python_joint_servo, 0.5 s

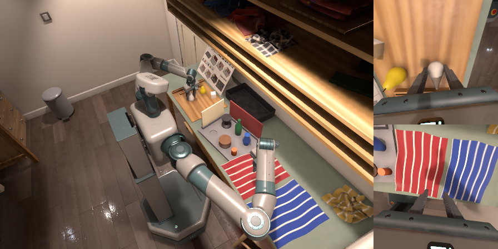R joints 86 80 -78 130 95 -97 52, 415 -419 187, 0 0 -100, -2 -100 0, 49. L joints 85 73 -104 117 74 -82 -35, 467 475 29, -3 17 -99, -99 -13 0, 53. Torso joints 649. Base. Camera -90 -838 1318, 23 62 -75, 88 -46 -11
right.servo_j([1.506, 1.400, -1.360, 2.277, 1.656, -1.688, 0.905])
right.gripper.move(0.049)
left.servo_j([1.489, 1.277, -1.821, 2.051, 1.291, -1.432, -0.618])
left.gripper.move(0.053)
torso.move(0.649)
base.move(0.000, 0.000, 0.000)

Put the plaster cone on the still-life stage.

left.servo_j([1.570, 1.302, -1.760, 2.083, 1.374, -1.544, -0.642])
left.gripper.move(0.048)
